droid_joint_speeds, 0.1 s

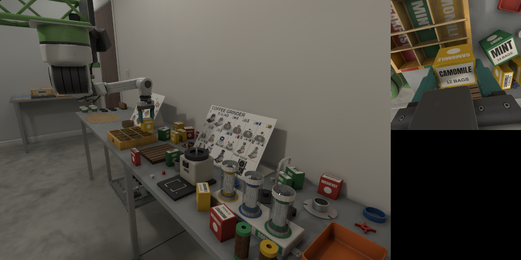R joints -81 75 80 74 -73 -96 -82, 752 371 152, 0 0 -100, 100 1 0, 65. Torso joints 442. Base. Camera 228 -823 483, 58 76 -30, 80 -60 1

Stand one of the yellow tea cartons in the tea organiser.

[0.01, -0.16, 0.06, -0.09, 0.14, 0.13, 0.07, 0.34, 0.000, 0.000, 0.000, 0.00]
